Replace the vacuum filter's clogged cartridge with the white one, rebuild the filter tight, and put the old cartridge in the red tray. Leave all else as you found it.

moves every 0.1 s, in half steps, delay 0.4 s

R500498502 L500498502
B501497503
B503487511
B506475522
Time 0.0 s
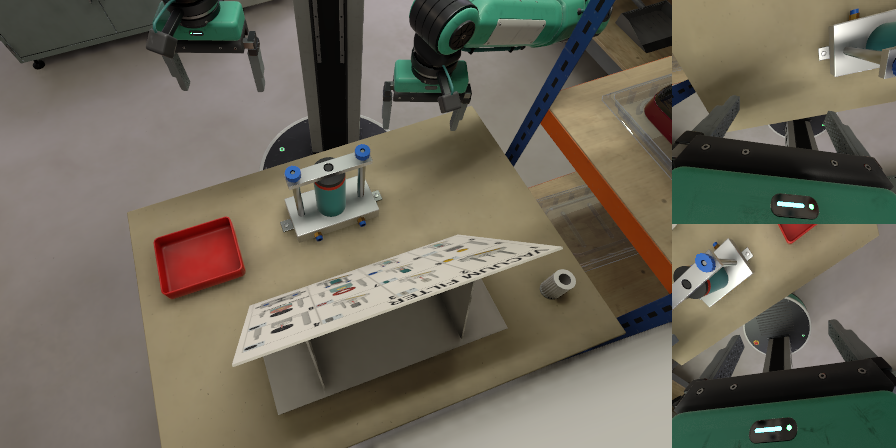C563 R451621376501600500400501505110e358569388 L531651380499600500400499506110e604628427

B510464533
B513453542
B515445549
R497500501 B517441553
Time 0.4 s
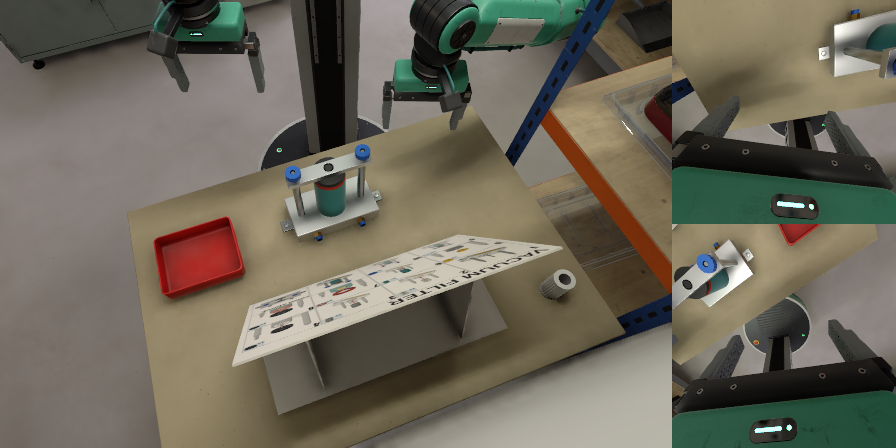C563 R451621375500600500400500502110e357569386 L530651380499600500400499503110e602628428

B518438556
B518439556
B517442554
B515448547
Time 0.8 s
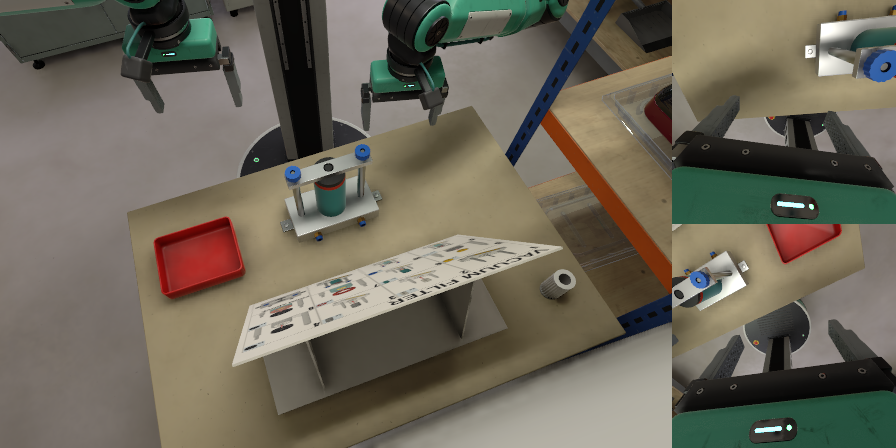C563 R442621365501600501401501489110e349569367 L520651381499600500400499490110e588629437

B512455540
B509466531
B506477521
B502490509
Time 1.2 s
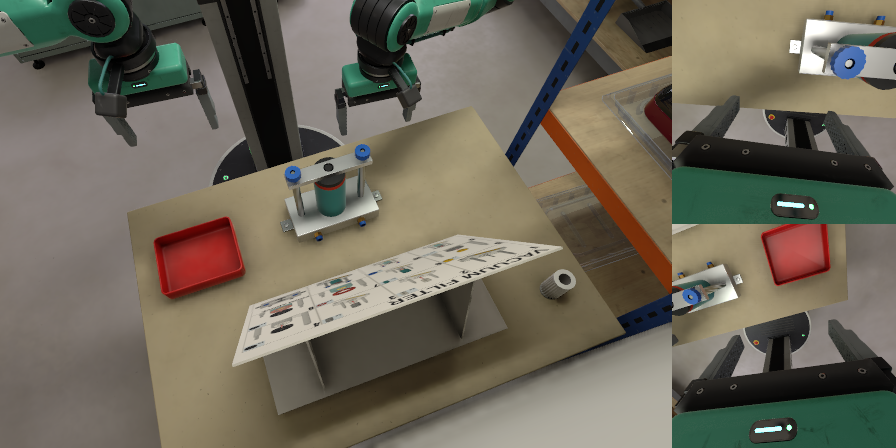C563 R434621352501600501404501473110e343569338 L509651381499600500403499474110e567629447

hold
hold
hold
hold
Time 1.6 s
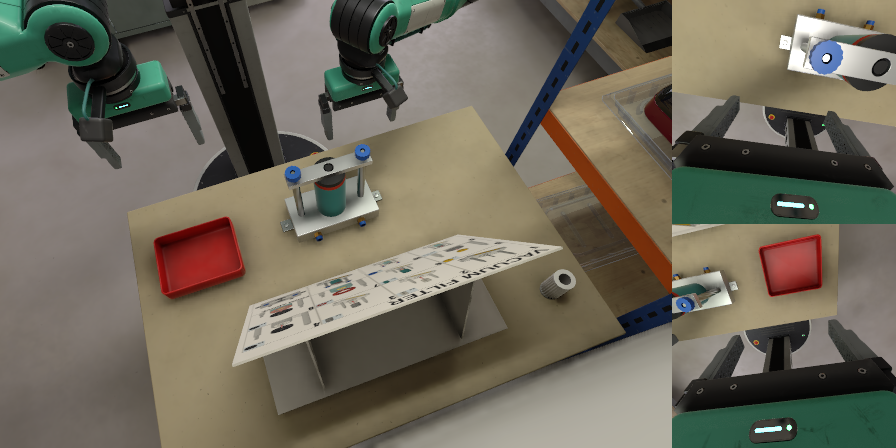C563 R431621345501600501406501466110e342569321 L503651379500600500406500467110e554628452

hold
hold
hold
hold
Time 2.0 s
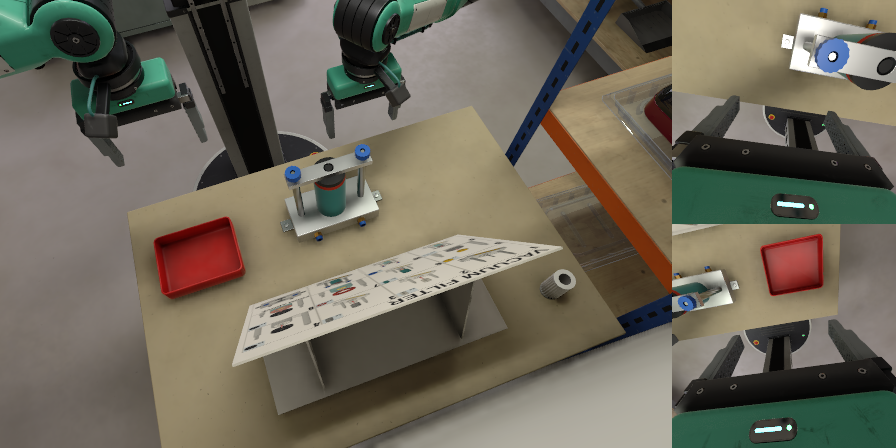C563 R432621346501600501406501466110e342569321 L504651380499600500406499467110e553628452

hold
R499498502 L499498502
Re501504498 Le500508493
hold
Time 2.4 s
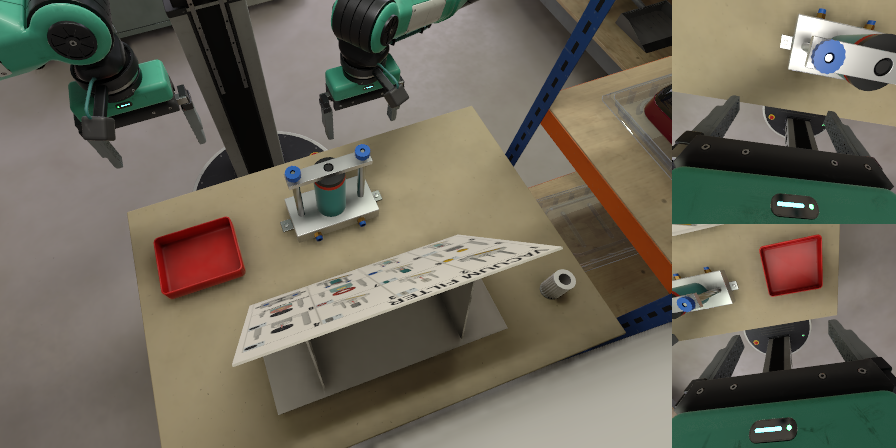C563 R432621346501600501406501466110e341569321 L504651380499600500406499467110e553629452

Re501508498 Le501516488
Re502510497 L499496502e508514483
R499498502e502514497 Le519510479
Re502512497 Le528502476
Re502514497 Le531500473
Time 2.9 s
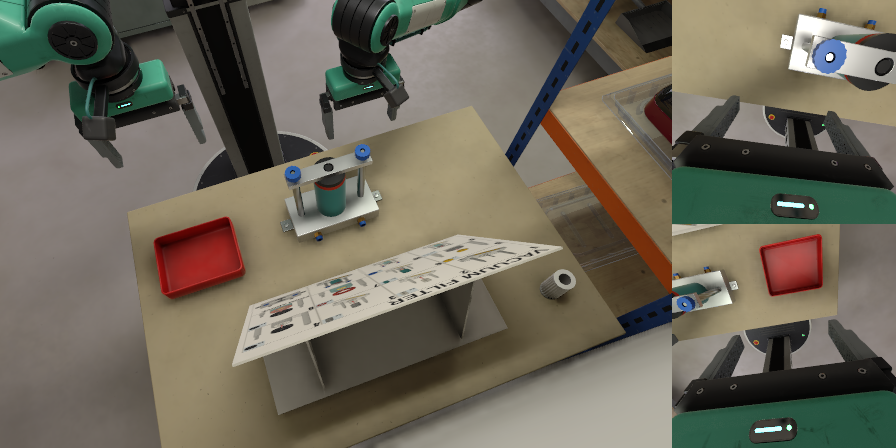C563 R431621346501600501406501466110e341570321 L504651380499600500406499467110e553630451

Re504516495 Le532502471
Re504518495 L499496502e533502470
Re505518496 Le531502469
R500496503e505518496 Le531502469
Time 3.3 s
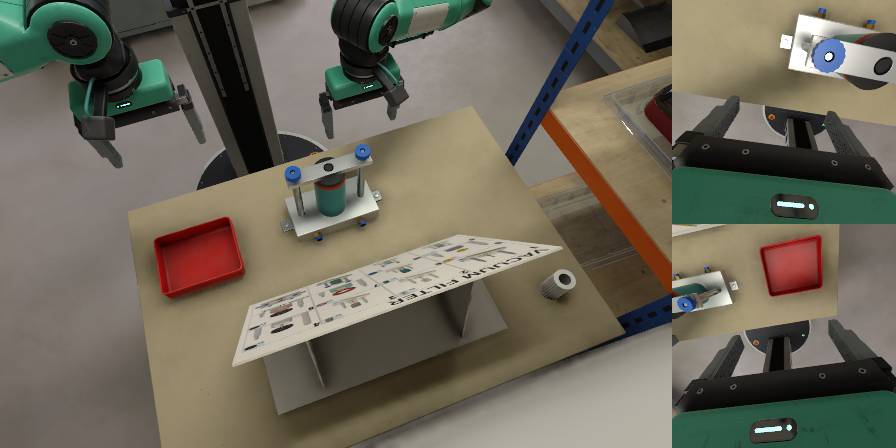C563 R431621346501600501406501466110e342572320 L504651380499600500406499467110e557632448

Re505520496 Le530502467
Re505520496 Le529502469
Re504520498 Le526500469
Re504520498 Le525498471
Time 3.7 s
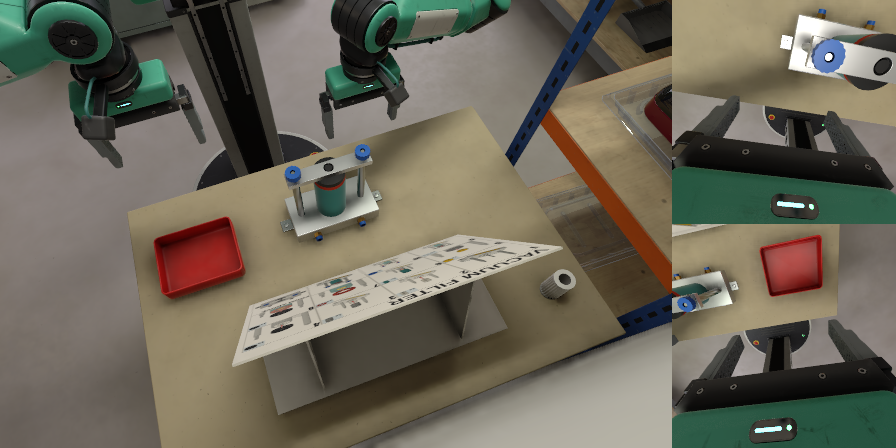C563 R432621346501600501406501466110e342576319 L504650380499600500406499467110e563632441

Re504520498 Le523498473
Re504518498 Le521498473
Re504518498 L499498502e519500474
Re504520498 Le517502475
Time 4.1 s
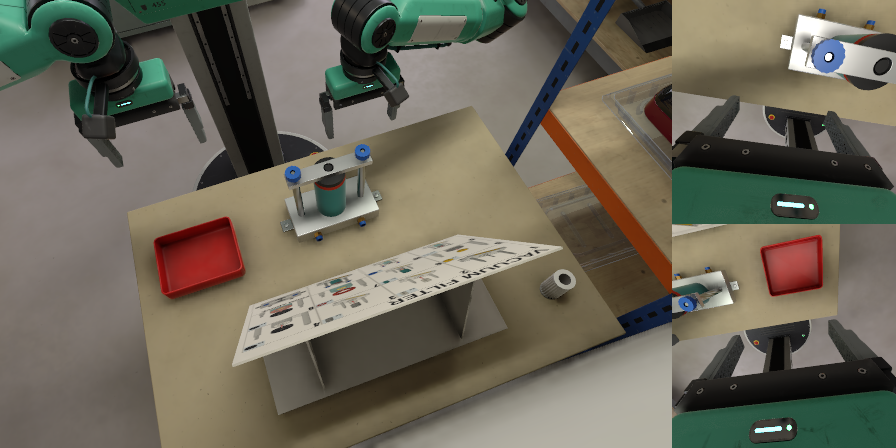C563 R432621346501600501406501466110e343580319 L504651380499600500406499467110e569632435

Re504520498 Le514504475
Re506520499 Le513506477
Re506520499 Le511506478
Re506520499 Le510504480
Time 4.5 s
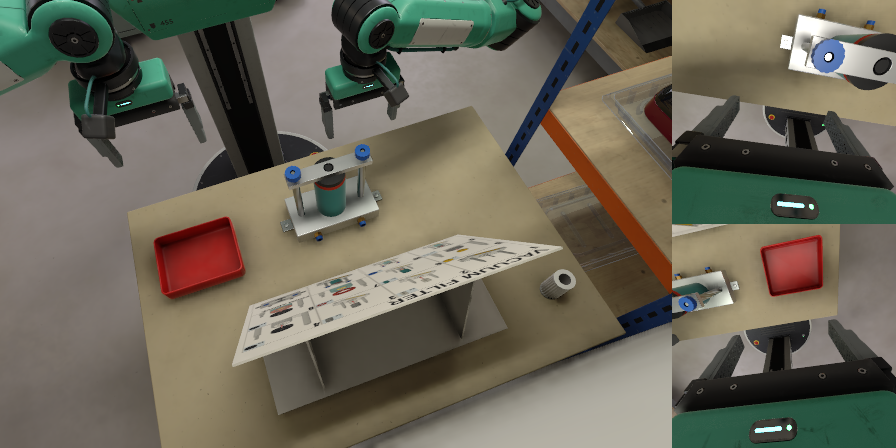C563 R432621346501600501406501465110e344584318 L504651380499600500406500467110e574632429

R500500503e506518499 Le509504482
Re504518501 Le508506483
R499500502e504518501 Le508508483
Re503518500 Le505508484
